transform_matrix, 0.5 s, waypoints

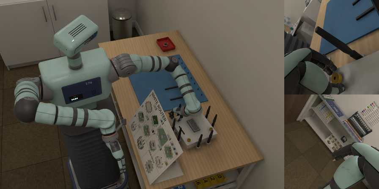R 477 41 349, 0 0 -100, 100 0 0, 81, tips 13 -10 103, 18 89 104, 3 90 105. L 195 499 65, 4 -8 -100, 89 46 0, 29, tips 12 -19 105, 18 -60 106, 4 -61 106. Base. Camera 1029 -122 1405, -61 28 -74, 40 92 2
right matrix: -0.001 1.000 0.001 0.477 1.000 0.001 0.001 0.041 0.001 0.001 -1.000 0.349; gripper: 0.081; thumb: 0.013 -0.010 0.103; index: 0.018 0.089 0.104; middle: 0.003 0.090 0.105
left matrix: -0.455 0.889 0.038 0.195 0.886 0.457 -0.077 0.499 -0.086 -0.001 -0.996 0.065; gripper: 0.029; thumb: 0.012 -0.019 0.105; index: 0.018 -0.060 0.106; middle: 0.004 -0.061 0.106
base: 0.000 0.000 0.000

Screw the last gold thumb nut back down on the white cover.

right matrix: -0.001 1.000 0.000 0.477 1.000 0.001 0.001 0.041 0.001 0.000 -1.000 0.348
left matrix: -0.861 0.504 0.071 0.194 0.502 0.864 -0.042 0.498 -0.083 0.000 -0.997 0.063; gripper: 0.028; thumb: 0.013 -0.019 0.105; index: 0.018 -0.059 0.105; middle: 0.004 -0.060 0.106
